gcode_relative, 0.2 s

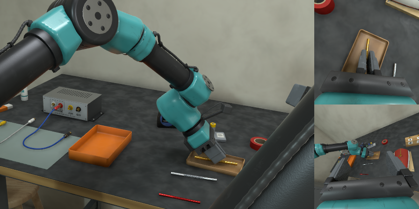R 541 -290 1104, 82 55 -18, 46 -81 -37, 94. L 755 -59 828, 24 -64 -73, -94 -35 0, 7. Camera -166 -311 1343, 83 41 -37, 46 -89 7

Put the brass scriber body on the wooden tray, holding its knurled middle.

T2 G91 G1 X0.1 Y-0.1 Z-0.5 A0.3 B-0.1 C0.0 S33.9
